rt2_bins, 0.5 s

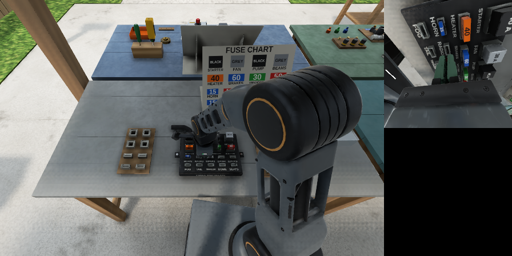R 354 182 76, 1 0 -100, 99 14 1, 4. Base. Head 8 54. Camera 12 177 702, 58 8 -81, 14 -99 0

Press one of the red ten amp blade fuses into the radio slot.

0 128 136 126 128 128 128 255 128 128 128 128 128
